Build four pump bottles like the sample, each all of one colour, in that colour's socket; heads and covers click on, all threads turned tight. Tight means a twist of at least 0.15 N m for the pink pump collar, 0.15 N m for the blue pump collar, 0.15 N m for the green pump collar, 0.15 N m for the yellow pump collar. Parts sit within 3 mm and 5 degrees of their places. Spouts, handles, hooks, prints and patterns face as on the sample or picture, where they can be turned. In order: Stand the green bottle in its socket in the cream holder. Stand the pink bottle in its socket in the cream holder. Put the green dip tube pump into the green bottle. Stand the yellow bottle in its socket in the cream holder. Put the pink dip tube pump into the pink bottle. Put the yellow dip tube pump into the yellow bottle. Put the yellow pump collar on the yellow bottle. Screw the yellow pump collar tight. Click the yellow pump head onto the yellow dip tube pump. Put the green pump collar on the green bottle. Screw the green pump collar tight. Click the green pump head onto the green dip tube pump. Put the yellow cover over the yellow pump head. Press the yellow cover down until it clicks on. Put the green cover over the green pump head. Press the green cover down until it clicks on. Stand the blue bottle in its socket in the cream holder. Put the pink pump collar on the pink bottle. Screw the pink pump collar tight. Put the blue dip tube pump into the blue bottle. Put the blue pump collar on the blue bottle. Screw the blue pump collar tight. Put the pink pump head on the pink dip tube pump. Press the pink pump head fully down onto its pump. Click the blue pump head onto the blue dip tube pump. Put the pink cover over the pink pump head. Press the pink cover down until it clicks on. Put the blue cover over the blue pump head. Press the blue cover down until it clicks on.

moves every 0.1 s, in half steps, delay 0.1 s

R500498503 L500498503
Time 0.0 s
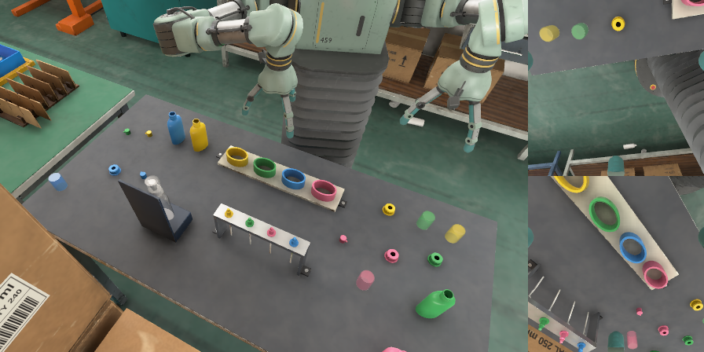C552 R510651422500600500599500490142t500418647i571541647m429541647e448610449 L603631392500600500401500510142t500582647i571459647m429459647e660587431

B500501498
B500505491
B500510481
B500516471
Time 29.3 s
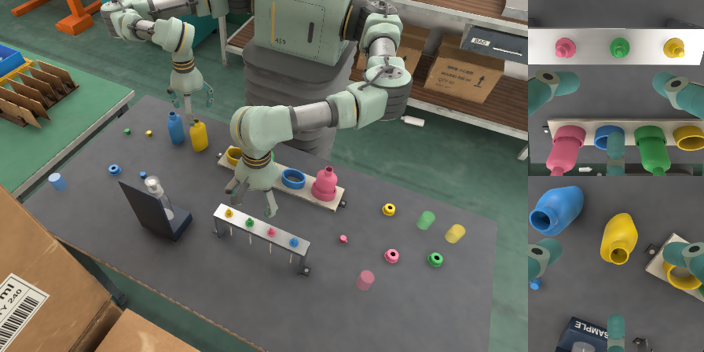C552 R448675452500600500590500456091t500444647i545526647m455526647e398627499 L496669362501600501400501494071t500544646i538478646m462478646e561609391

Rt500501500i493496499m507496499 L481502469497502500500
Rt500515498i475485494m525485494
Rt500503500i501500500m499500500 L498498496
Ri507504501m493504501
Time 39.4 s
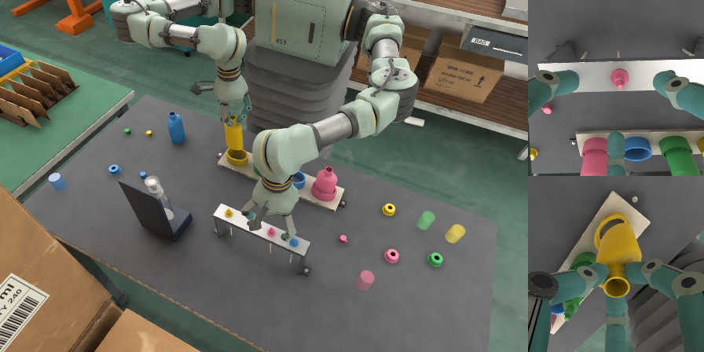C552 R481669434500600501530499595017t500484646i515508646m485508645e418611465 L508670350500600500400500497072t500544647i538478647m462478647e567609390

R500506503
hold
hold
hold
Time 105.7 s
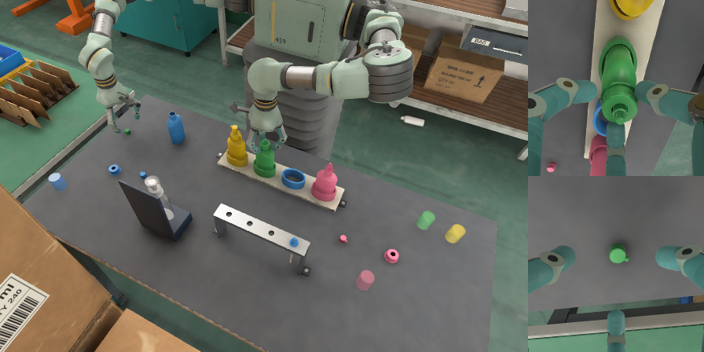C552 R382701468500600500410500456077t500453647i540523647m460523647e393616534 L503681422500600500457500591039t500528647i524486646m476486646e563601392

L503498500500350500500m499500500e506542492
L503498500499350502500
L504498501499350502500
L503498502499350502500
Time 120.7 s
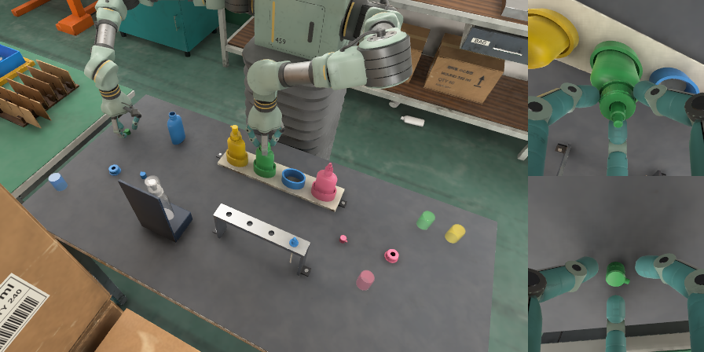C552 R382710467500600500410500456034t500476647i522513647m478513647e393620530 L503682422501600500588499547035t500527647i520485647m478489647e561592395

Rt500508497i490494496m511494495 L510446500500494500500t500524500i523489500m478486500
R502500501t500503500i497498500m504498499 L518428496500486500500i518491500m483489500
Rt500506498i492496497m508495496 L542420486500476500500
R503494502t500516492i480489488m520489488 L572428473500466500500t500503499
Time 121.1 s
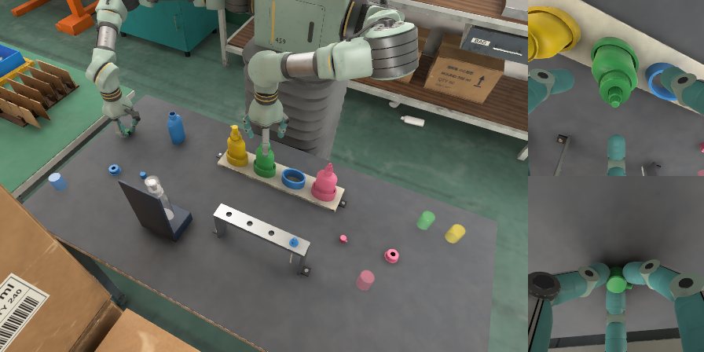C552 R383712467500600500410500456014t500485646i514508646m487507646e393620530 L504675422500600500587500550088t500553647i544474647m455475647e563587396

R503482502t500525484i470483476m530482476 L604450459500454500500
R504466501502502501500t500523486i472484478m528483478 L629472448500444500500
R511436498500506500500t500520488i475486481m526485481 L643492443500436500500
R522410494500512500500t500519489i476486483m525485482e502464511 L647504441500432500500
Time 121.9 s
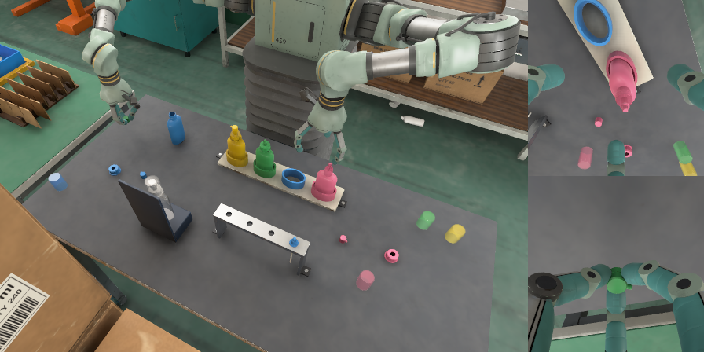C552 R389693465500600500406500465011t500487646i512507646m488507646e393613532 L544667405500600500536500593096t500556646i548471647m451472647e612587400

R638428452501534498500 L646524443500416497500e634572558
R645442450501534498500 L644522441500416497500e623584562
R649456448501536498500 L645522440500416497500
R652460447500536500500i477487484m523486484 L645522440498416499500
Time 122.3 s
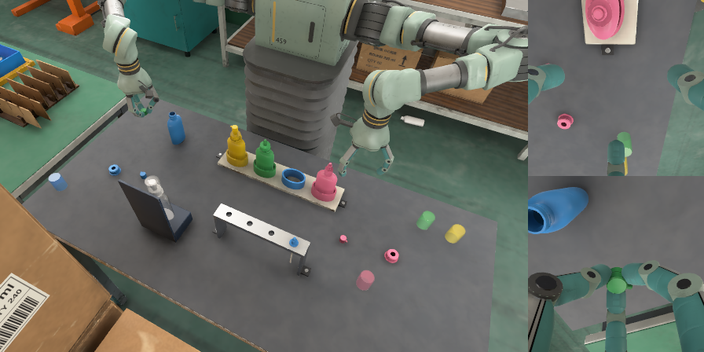C552 R411680457500600500401500483011t500487646i512507646m489507646e394607524 L569671394500600500487500599097t500556646i548471647m451472647e637599410

R651464449500538500500e527472378 L646522443498418499500
R651462449500540500500e536472373 L644522444498418499500
R651464449500540497500e545476370 L643520443498422499500
R651464449500538497500 L644522441500424497500
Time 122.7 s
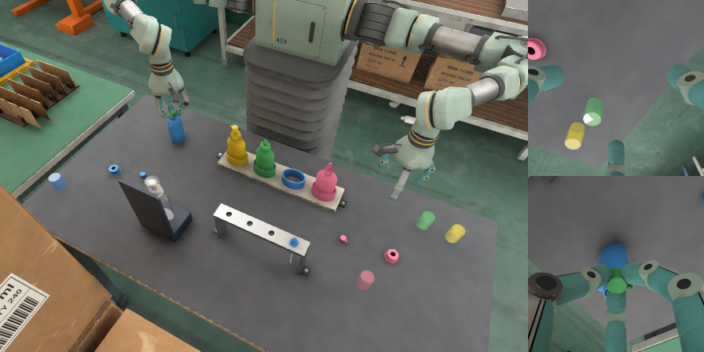C552 R437673447499600500400499505011t500487646i512507646m488507646e398602504 L594675384499600500441499581097t500556646i549471647m451472647e653611423

R651464449500538497500 L641526442500428497500
R649462448500536500500 L640532443500432497500
R649464448500536500500 L632540448498438499500
R650466451498534499500 L620546454498446499500
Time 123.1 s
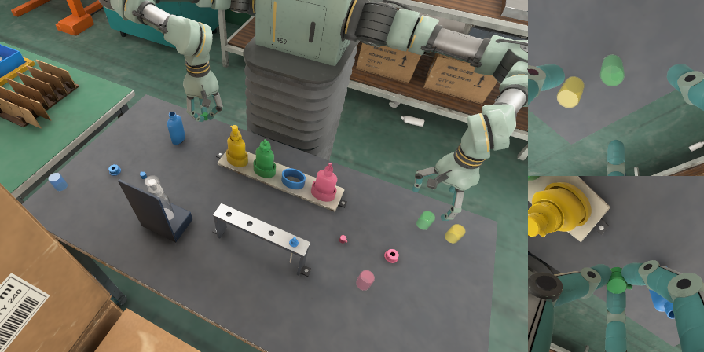C552 R463667437500600500404500527011t500487646i512507646m488507646e409599480 L619681373500600501412499547097t500556646i549471647m451472647e659618431

R646468453498530499500 L594550462498456499500
R637474454498526499500 L568550475498468499500
R618482460498520499500 L538542485498478499500
R595494468500516497500 L518532496498488499500
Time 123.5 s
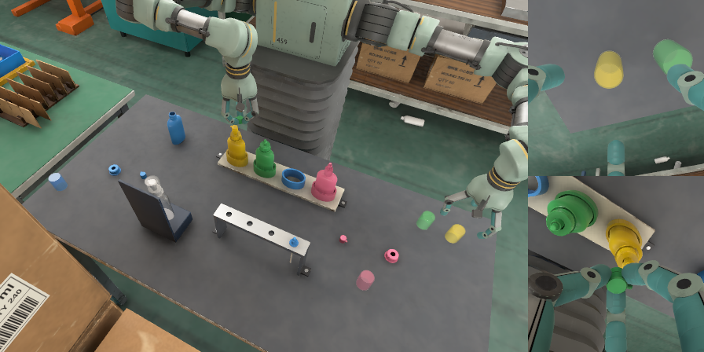C552 R489662428499600500410499544011t500487646i512507646m488507646e427596460 L637690365499600501402499520097t500556646i549471647m451472647e659620431

R564504480500510497500 L503516500498494499500
R537510490498508499500
R517508497 L498496503
hold
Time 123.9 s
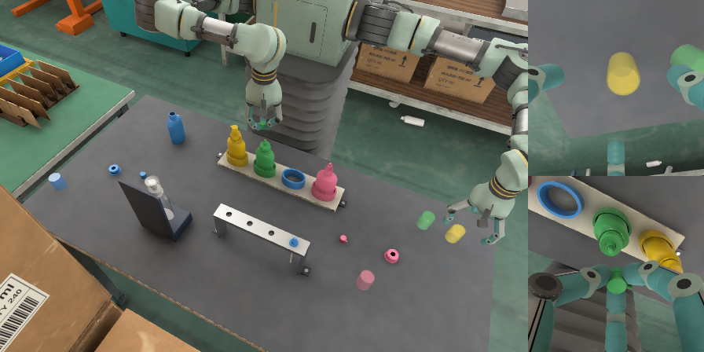C552 R503662423500600500414500551011t500487646i512507646m488507646e438597452 L639695364500600500401500514097t500556646i549471647m451472647e659620431

R500500503
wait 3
L498496503
R494498505 L495494504
Rm522485484
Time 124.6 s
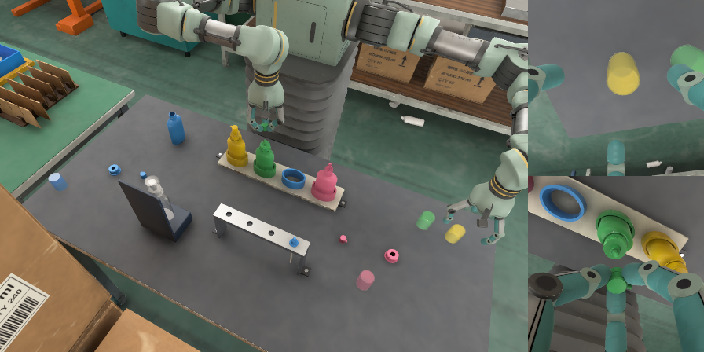C552 R503663422500600500415500552011t500487646i512507646m488507646e439597451 L639694364500600500401500514097t500556646i549471647m451472647e659620431

L495494504
hold
hold
hold
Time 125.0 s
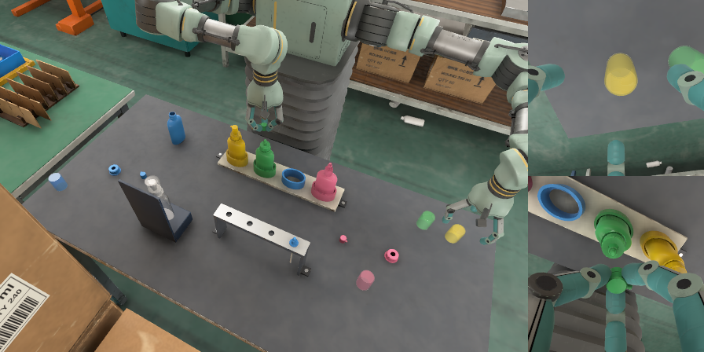C552 R503663423500600500415500552011t500487646i512507646m488506646e439597451 L639694364500600500401500514097t500556646i549471647m451472647e659620431

R500508503500502500500
R502522504500508500500
R503542502500516500500
R506554502500522500500
R503552502500518500500
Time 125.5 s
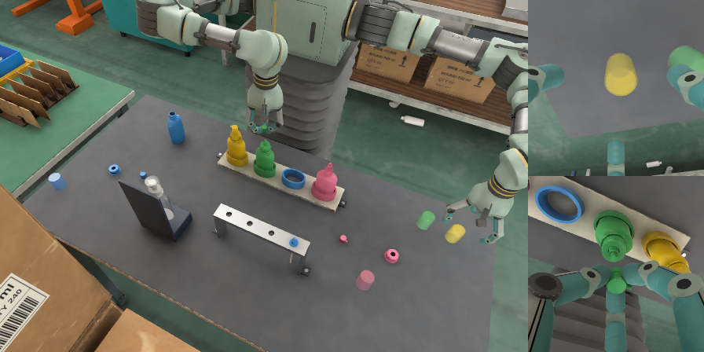C552 R503666423500600500417500556011t500487646i512507646m488506646e439600450 L639694364500600500401500514097t500556646i549471647m451472647e659620431

R502544504
R499534504
R499528504
R499530504
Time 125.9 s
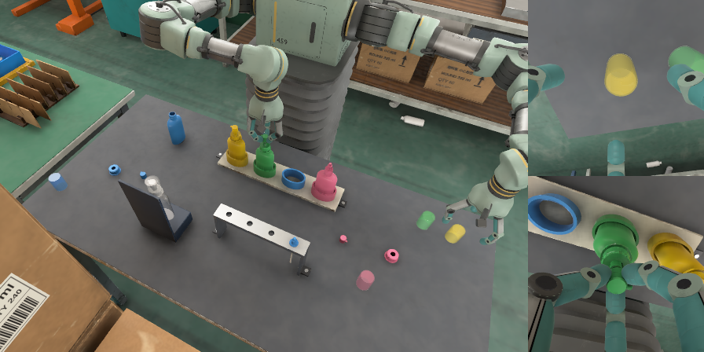C552 R504674422500600500422500562011t500487646i512507646m488506646e439606449 L639694364500600500401500514097t500556646i549471647m451472647e659620431

R498530503
R499524502t500519489m524486483
hold
Ri476486483m526486482
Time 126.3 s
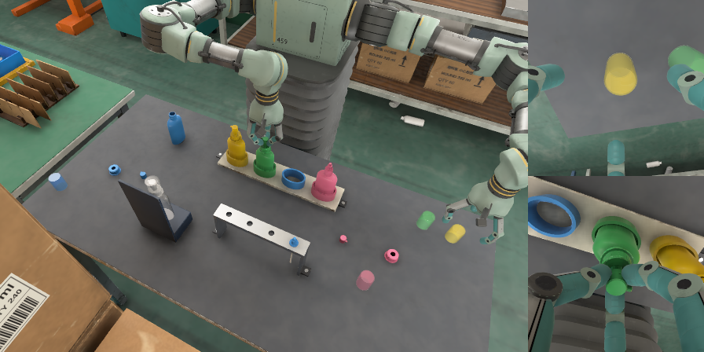C552 R504677422500600499421500562011t500487646i512507645m488506646e439608449 L639694364500600500401500514097t500556646i549471647m451472647e659620430

Rt500520488i475485482m527486481
Ri475485481m527485480
R496512505t500521488
R496506505i474484480m528484479
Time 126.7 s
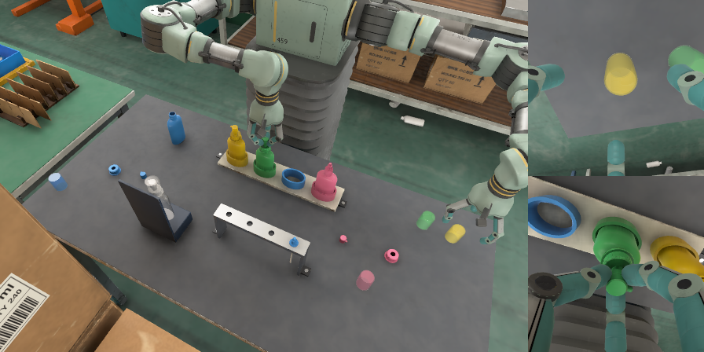C552 R504677422500600499422500562010t500487645i512507645m488506646e439608449 L639694364500600500401500514097t500556646i549471647m451472647e659620430

R496498505t500522487i473484480m529484478
R496492505t500523486i472483479m529483477
R496488505i472484479
Rt500522486
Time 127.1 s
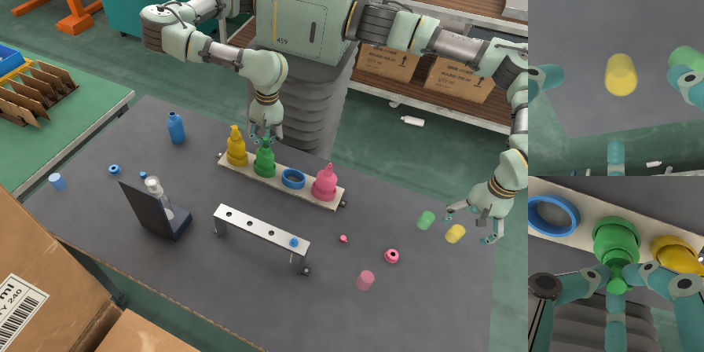C552 R504677422500600500422500562010t500487645i512507645m489506646e439607449 L639694364500600500401500514097t500556646i549471647m451472647e659620430

R498490503m528484478
hold
hold
hold
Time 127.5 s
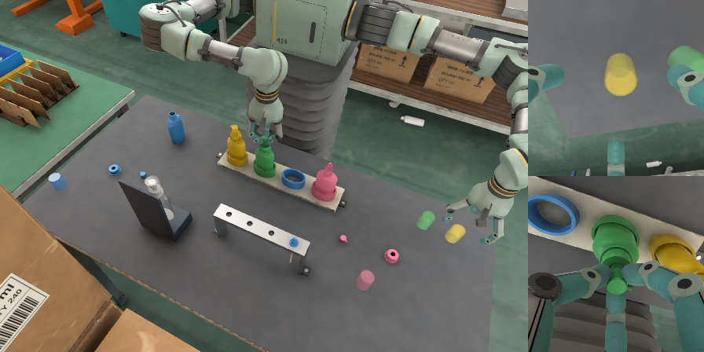C552 R504676423500600500421500562011t500487645i512507645m489506646e439607449 L639694364500600500401500514097t500556646i549471647m451472647e659620431

R499500502t500517491i478488486m522487485 L498510503500496500500t500495501i497502500m503502500
Rt500506497i492495496m508495496 L495524504500492500500t500487501i490506500m510505500
Rt500499500i501500500m499500500 L492540504500490500500t500488500i490506500m510505500
R499498504t500498500i502501500m499501500 L491548506500490500500t500489500i490506500m510506500
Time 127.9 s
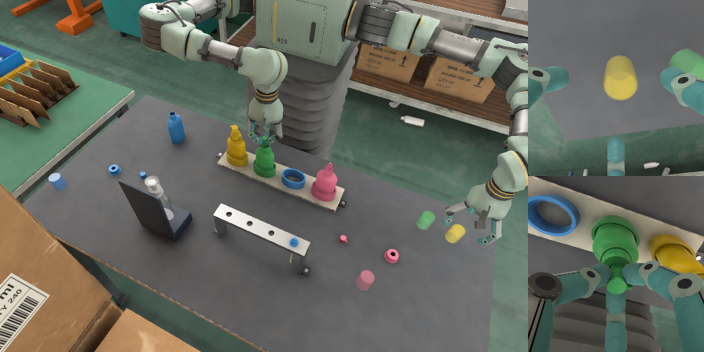C552 R504676422500600500422500562012t500486646i513507646m488507646e439607449 L638697364500600500401500512082t500547647i543475647m457475647e659620430

R499496504t500497500i502502500m498501500 L492544504498492499500t500488500i490506500m510506500
R499492504t500497500i503502500m497502500 L495534504498494499500t500488500i490506500m511506500e489506485
R500482503t500487500i511506500m488507500 L498520503t500487500i489506500m511506500e491506489
R498472503t500480500i517510500m482511500 Lt500494500i489507500m511507500e493504493
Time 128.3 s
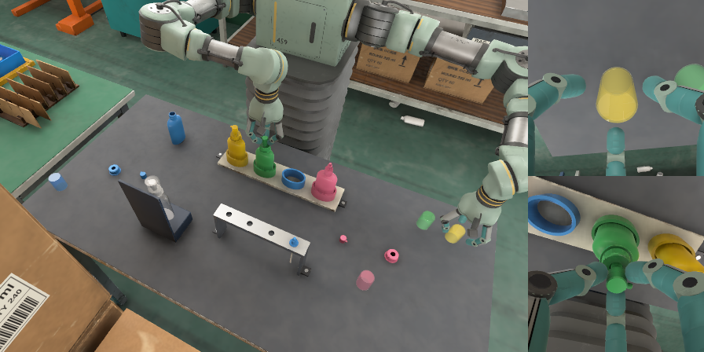C552 R504675423500600500421500562020t500482646i516510646m485509646e439606449 L637705364500600500400500507054t500533647i531482647m469482647e657620428

R494456505t500475500i522513500m477513500 L499500504t500494500i495503500m505503500
R483448510t500479500i519511500m480511500 L498498503i495503499m505503499
R458450524i512507500 Lt500494498i496503498m505503498
R429462537 L498494503t500499500i498501500m502501500
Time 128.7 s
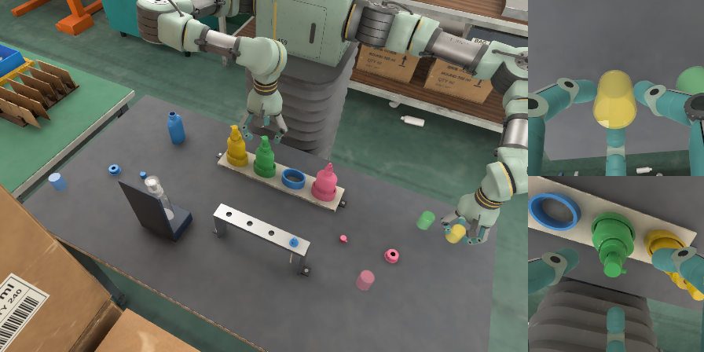C552 R502668423500600500421500562075t500454646i539523646m461522647e438602450 L637706364500600500400500507036t500525647i523487647m477487647e657621428

R396474551 L498482503i499501500
R377486561 L496464505m501501500
R365494567 L488436506i498501500
R362498570 L476410510t500499499
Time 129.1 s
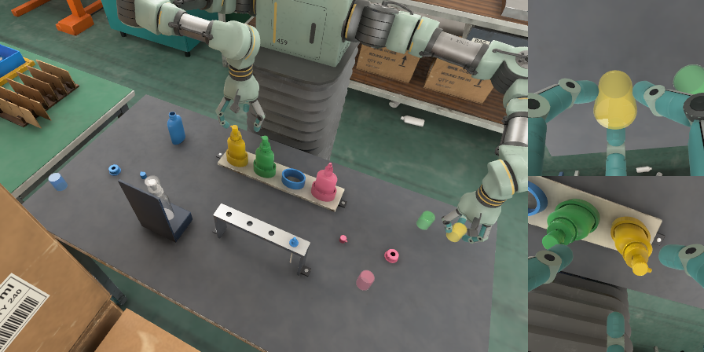C552 R482664433500600500421500562082t500451646i542525646m457524646e420599466 L637701365500600500400500507035t500525647i522487647m478487647e658621429

R362500570 L449392515i498501500
R363498569 L422390522m502501499
R363500569 L391398527
R365500567 L370412532i498501499
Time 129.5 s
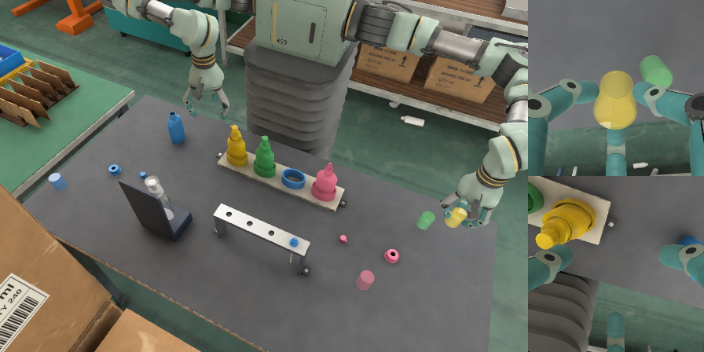C552 R461665443500600500421501562082t500451646i542525646m457524646e407599483 L628685367500600500400500507034t500525647i522487647m478488647e659620431

R369500565 L355428536
R378500559 L349442538502502501500t500498500
R396498551 L346454539m502500500
R417498543 L346462542i497501500
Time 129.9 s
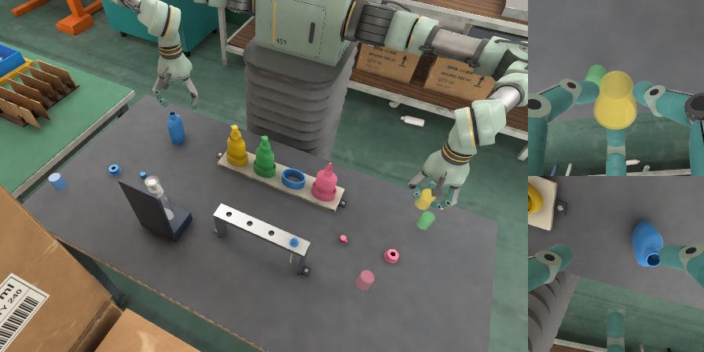C552 R439665454500600500421501562082t500451646i542525646m457524646e397601508 L603673373500600500400500507034t500525647i522487647m478488647e654615424

R440498531 L344466545i497502499
R463498520 L346466549i497502499m503501499
R482498511 L346466552500502500500t500499499
L348466556
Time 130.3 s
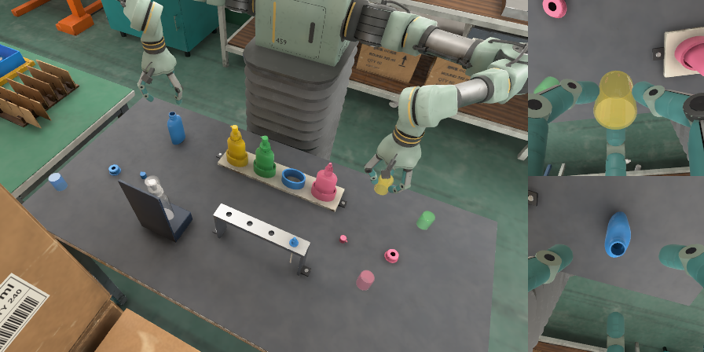C552 R429665459500600500421500562082t500451646i542525646m457524646e395603520 L576668380501600500400501508034t500525647i522488647m478487647e642608412

L349468561
L353466566
L355466570
L357466574500502503500i497502498m503502499
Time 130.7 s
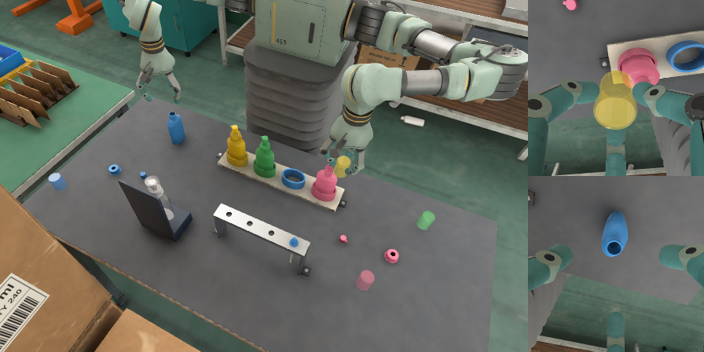C552 R428665459500600500421500562082t500451646i542525646m457524646e395603521 L546661392501600500400501509034t500525646i522488647m478487647e616601397

L358466580
L361468582
L363468586t500498500
L365468587i497501499
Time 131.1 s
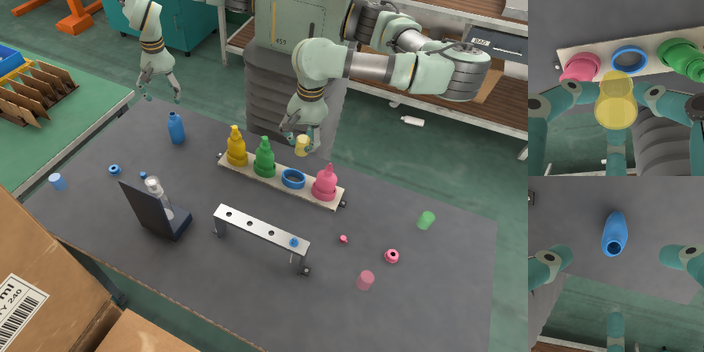C552 R428665459500600500421500562082t500451646i542525646m457524646e395603521 L525657404500600500400501509034t500525646i521488646m478488647e597598392

L365470590
L367476591
L371486589502502501500t500497499m504501499
L379496585
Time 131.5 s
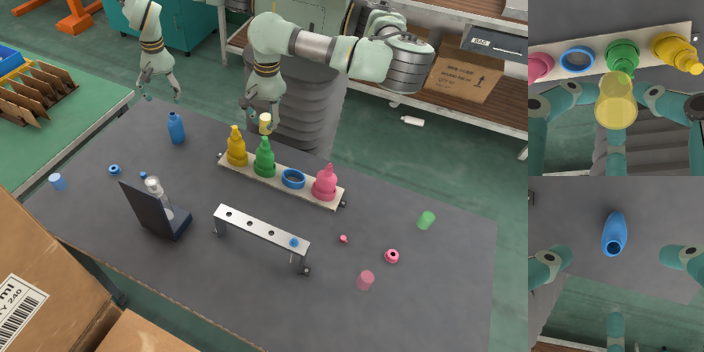C552 R428665459500600500421500562082t500451646i542525646m457524646e395603521 L501652420501600500400501509033t500525647i521488646m478488647e569594393

L398512572i497501500
L423524555
L454530533499500502500
L478528516
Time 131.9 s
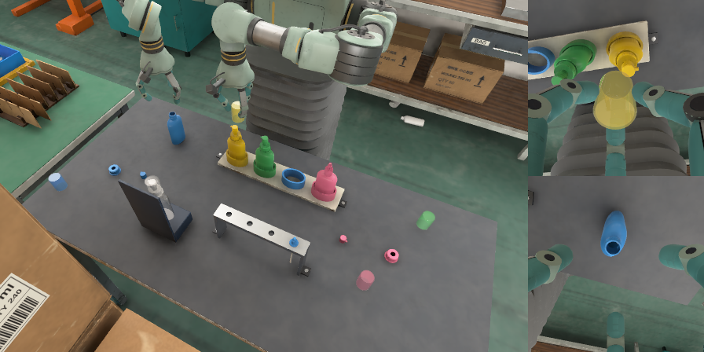C552 R428665460500600500421500562082t500451646i542525646m457524646e395603521 L482656432501600500401501510033t500524647i522487647m479487647e545595400

L495518506
Lt500498499
L503500502
Li496502498
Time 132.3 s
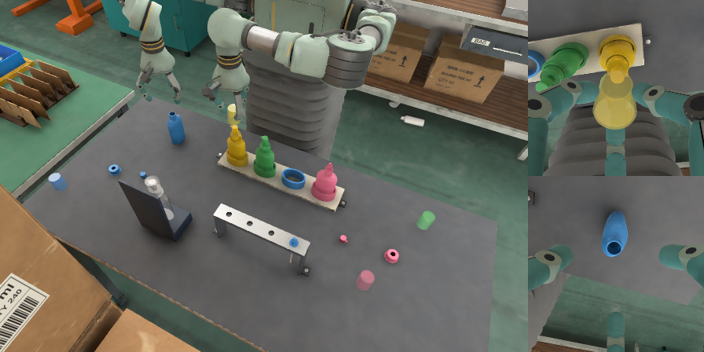C552 R428665459500600500421500562082t500451646i542525646m457524646e395603521 L481658433500600500401500510033t500524647i522487647m479487647e543597400

hold
hold
Lm503502499
L506498499
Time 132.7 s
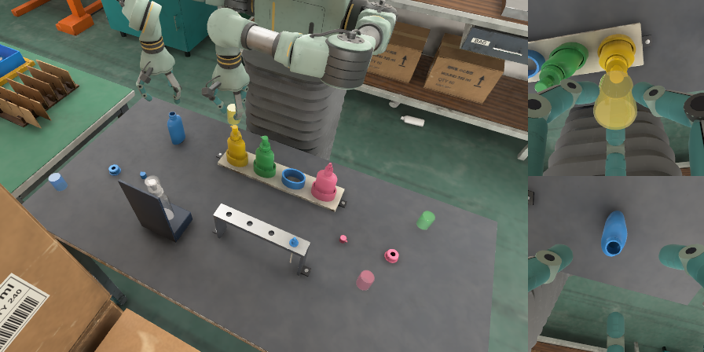C552 R428665460500600500421500562082t500451646i542525646m457524646e395603521 L481658433500600500401500510033t500524646i521488647m479487647e543597400

R507496497 L508498499
hold
Li496502499
L504498501
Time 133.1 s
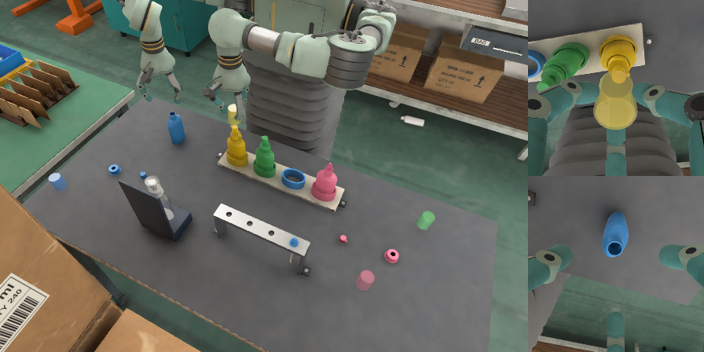C552 R428665459500600500421500562082t500451646i542525646m457524646e395603521 L482658433500600500401500510033t500524646i521488646m479488647e544597400

hold
hold
L502510504
L503522507m504502498
L501540508
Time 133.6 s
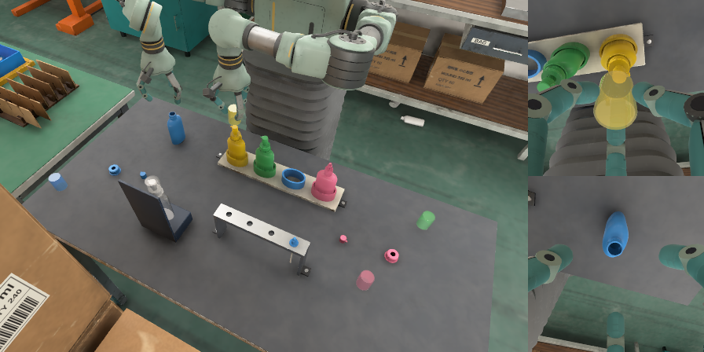C552 R428665459500600500421500562082t500451646i542525646m457524646e395603521 L482658433500600500401500510033t500524646i521488647m479488647e544597400

L500552507t500498500
L501562506
L502564504
L503554502
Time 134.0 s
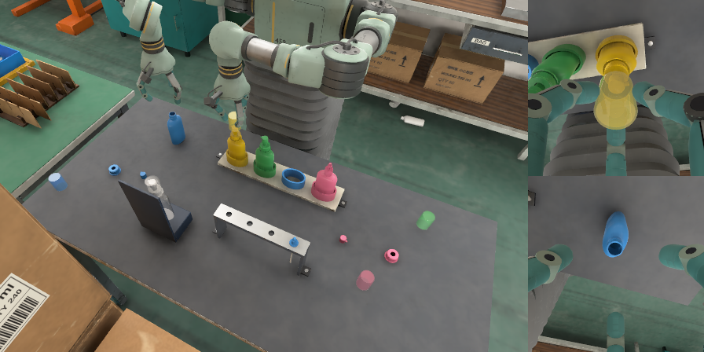C552 R428665459500600500421500562082t500451646i542525646m457524646e395603521 L481667434501600500401501510033t500525647i521488647m479488646e542603399

L504542501
L504524501t500498499
hold
Lm503502499
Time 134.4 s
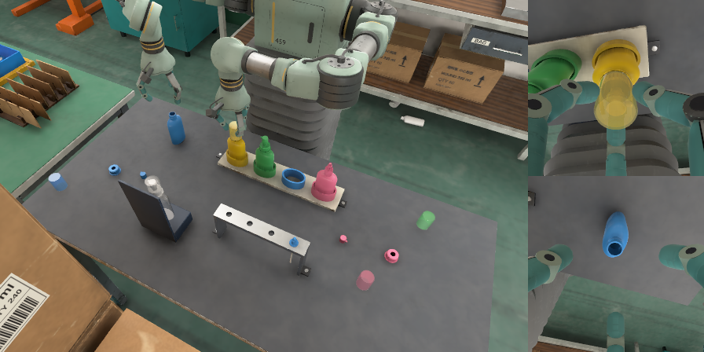C552 R428665459500600500421500562082t500451646i542525646m457524646e395603521 L481676434500600500401500510033t500525647i521488647m479488646e541609398

hold
hold
Lt500504499i501499499m498498500
L503500500t500505499i502499499m497498500
Lt500505499i503498499m497498500
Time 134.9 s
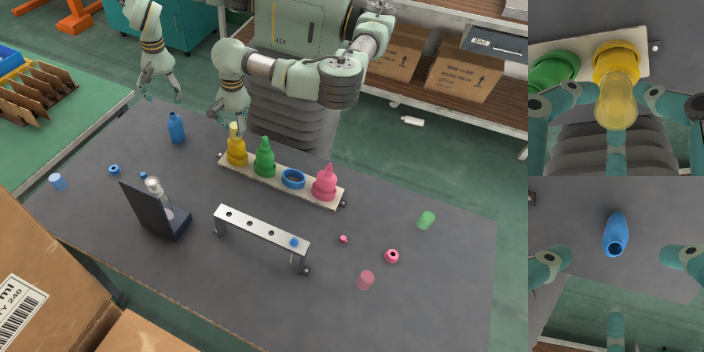C552 R428665459500600500421500562082t500451646i542525646m457524646e395603521 L482676434500600500401500510034t500526646i521488646m478488646e542609398

Lt500502500i504498500m497498500
L503494502t500501501i503498501
L503488502t500500501
L503474502
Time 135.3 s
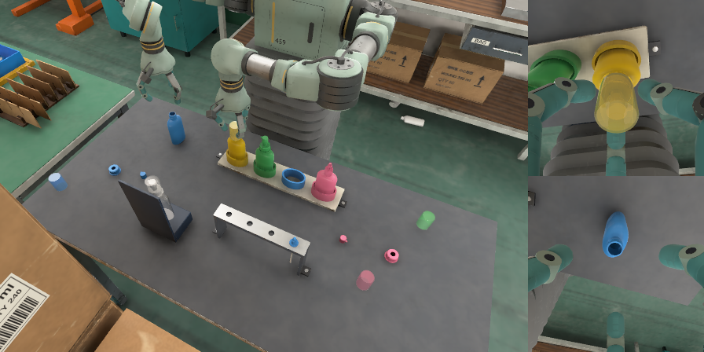C552 R428665459500600500421500562082t500451646i542525646m457524646e395603521 L482676434500600500401500510043t500530646i525486646m475485646e542609398

L503462502
L502460501
L502466501
hold
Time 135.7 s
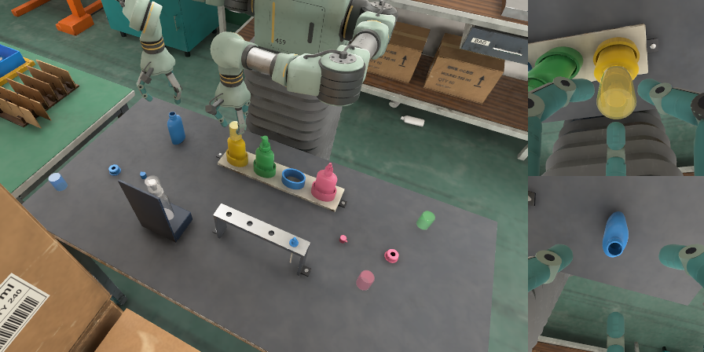C552 R428665459500600500421500562082t500451646i542525646m457524646e395603521 L482671434500600500401500510044t500530647i526485646m474485646e542606399

L504490501
hold
hold
hold
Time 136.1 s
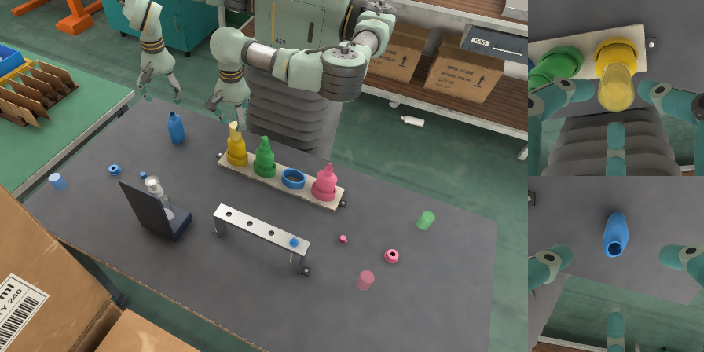C552 R428665459500600500421500562082t500451646i542525646m457524646e395603521 L482669434500600500401500510044t500530647i526485646m474485646e542604399

Lt500496500i497502500m503502500
L503500502t500488500i490506500m510506500
Lt500488500i490506500
L502502501t500488500i489506500m510506500
L502504501t500499499i497502499m503502499
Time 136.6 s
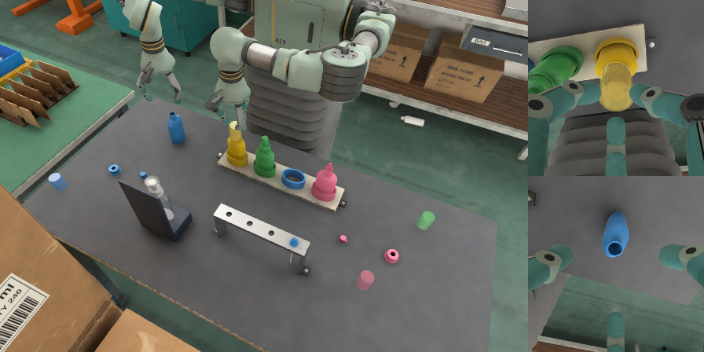C552 R428665459500600500421500562082t500451646i542525646m457524646e395603521 L482669434500600500401500510026t500520647i519489647m481489647e542604399

L502508501t500493497i492505496m508505496
L503514502t500496500i497502500m503501500
L504522501t500497501m502501501
L506530502t500499502i499501502m501500502
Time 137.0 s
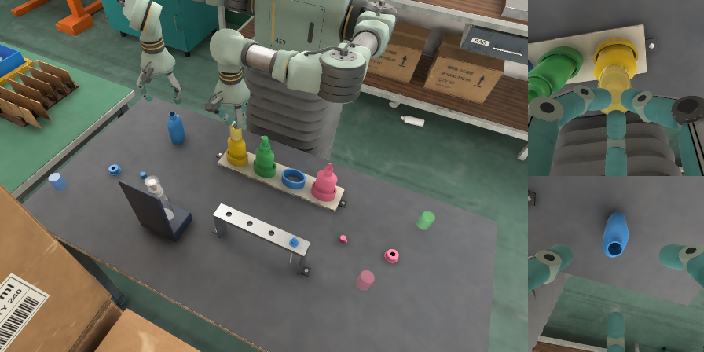C552 R428665459500600500421500562082t500451646i542525646m457524646e395603521 L481670434500600500401500510009t500512645i511494645m488494645e542605399

L507538500t500500501i499500500m501500500
L509540501t500492496i489506494m511506494
Lt500484491i479512486m520512487
Lt500483490i478513484m521513484
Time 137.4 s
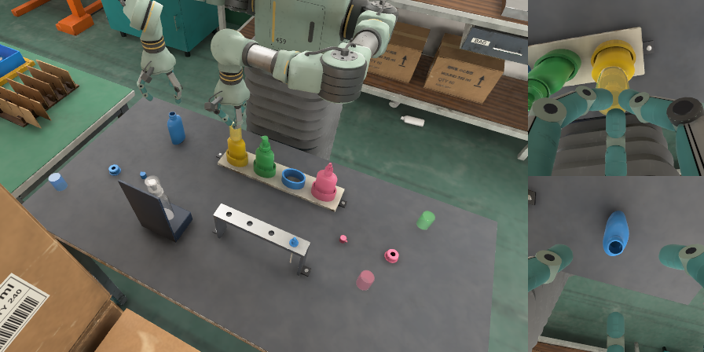C552 R428665459500600500421500562082t500451646i542525646m457524646e395603520 L480671434498600499401498510000t500508643i506496643m493496643e542606399

Li481511486m518511486
Lt500486493m518510487
hold
L514524501
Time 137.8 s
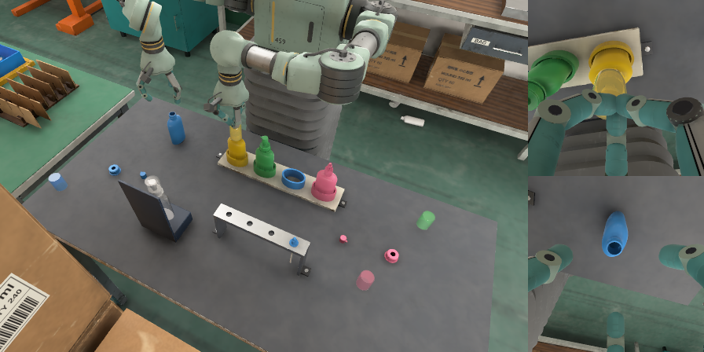C552 R428665459500600500422500562082t500451646i542525646m457524646e395603520 L480671434498600500401498510000t500506642i505497642m494497642e542606399

L513514499i482510487
L513504499
L513498499
L512498501
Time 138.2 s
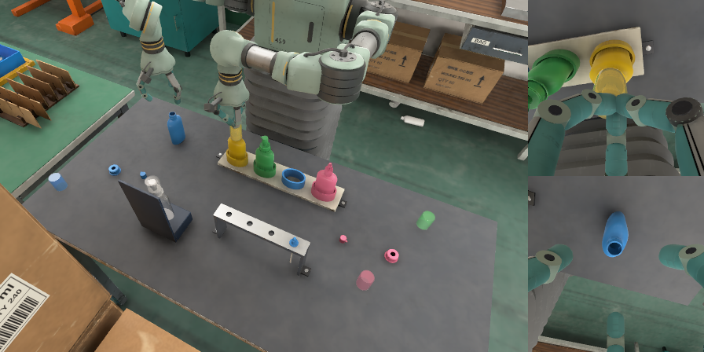C552 R428665459500600500421500562082t500451646i542525646m457524646e395603520 L480671434499600500401499510000t500506642i505497642m494497642e542606399

L509498501
Lt500505504i504498504m496498504
Lt500500501i497502499m503502499
Lt500491495i486509491m514508491
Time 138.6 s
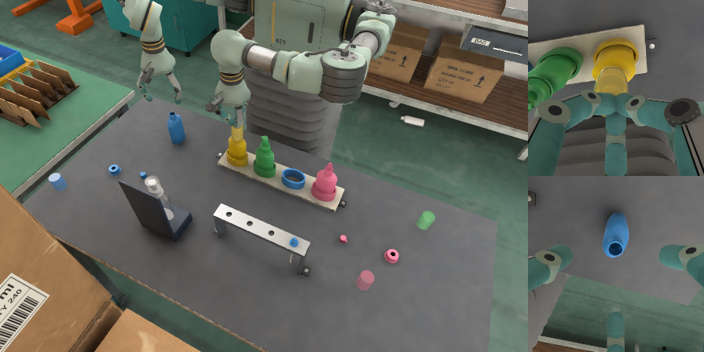C552 R428665459500600500421500562082t500451646i542525646m457524646e395603520 L481670434500600500401500510000t500507644i506496644m494496644e542605399

Lt500485491i480512485m520512485
Lt500487492i482510487m518510487
L504490501t500499498i494504495m506503495
L504478501t500526504i520489503m480488503
